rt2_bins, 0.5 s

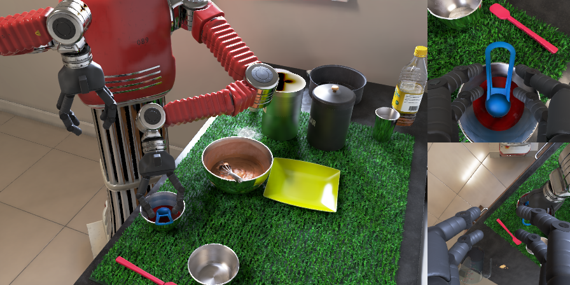R 469 -152 1136, 0 0 -100, 0 100 0, 46, tips 18 -31 147, 18 31 147, -18 31 147, -18 -31 147. L 557 -26 891, 67 -10 -73, -17 -98 -2, 42, tips 18 29 147, 18 -29 147, -18 -30 147, -18 29 147. Camera 1340 -186 1690, -75 28 -60, 36 93 -1

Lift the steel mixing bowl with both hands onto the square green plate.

0 124 144 119 138 125 120 161 128 128 128 128 128 128 128 128 128 128 128 128 123 130 154 128 128 128 171 128 128 128 128 128 128 128 128 128 128 128 128
